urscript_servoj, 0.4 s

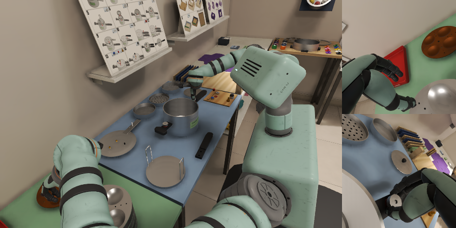R joints 121 89 -114 112 -140 101 -96, 517 -410 111, 0 1 -100, 38 -92 -1, 19, tips 12 20 104, 21 50 106, 5 53 105. L joints 136 97 -113 110 -125 83 -138, 539 388 216, 0 0 -100, -91 -42 0, 44, tips 12 -11 105, 17 -67 105, 3 -68 105. Torso joints 164. Base. Camera 115 512 685, 43 -71 -56, -87 -49 -5
servoj([2.1183, 1.5480, -1.9952, 1.9569, -2.4499, 1.7696, -1.6737]) # right
rq_move(196) # right
set_thumb([0.012, 0.020, 0.104]) # right
set_index([0.021, 0.050, 0.106]) # right
set_middle([0.005, 0.053, 0.105]) # right
servoj([2.3662, 1.7006, -1.9636, 1.9246, -2.1850, 1.4546, -2.4157]) # left
rq_move(116) # left
set_thumb([0.012, -0.011, 0.105]) # left
set_index([0.017, -0.067, 0.105]) # left
set_middle([0.003, -0.068, 0.105]) # left
set_torso([0.164])
set_base([0.000, 0.000, 0.0000])

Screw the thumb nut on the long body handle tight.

servoj([2.0718, 1.2938, -1.9955, 1.5783, -2.2818, 2.2349, -1.3184]) # right
rq_move(244) # right
set_thumb([0.014, 0.033, 0.101]) # right
set_index([0.019, 0.044, 0.103]) # right
set_middle([0.005, 0.048, 0.103]) # right
servoj([2.3664, 1.7020, -1.9633, 1.9250, -2.1841, 1.4543, -2.4167]) # left
set_base([0.000, 0.000, 0.0001])
